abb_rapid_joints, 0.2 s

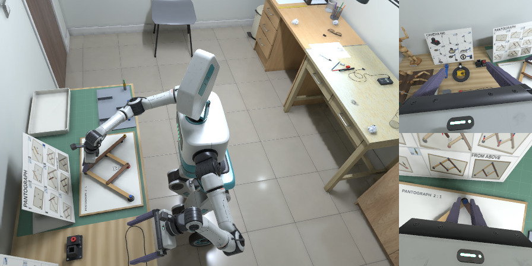R joints 69 7 -67 63 -132 84 45, 640 -41 65, 35 2 -94, 7 -100 0, 27. L joints -30 65 84 124 -93 89 12, 381 503 377, 83 0 -56, 3 -100 4, 128. Torso joints 304. Base. Camera 299 891 1510, -17 -60 -78, -98 17 8
T_ROB_R: MoveAbsJ [69.4,7.1,-66.6,62.7,-132.4,83.6,45.2], vmax, fine, tool0;
T_ROB_R: g_MoveTo 26.8;
T_ROB_L: MoveAbsJ [-30.0,64.8,83.9,124.3,-93.0,89.1,12.3], vmax, fine, tool0;
T_ROB_L: g_MoveTo 128.0;
Set_torso [303.7];
Set_base [0.0,0.0,0.0];

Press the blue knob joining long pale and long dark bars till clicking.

T_ROB_R: MoveAbsJ [70.5,6.2,-66.3,60.6,-131.9,83.5,44.1], vmax, fine, tool0;
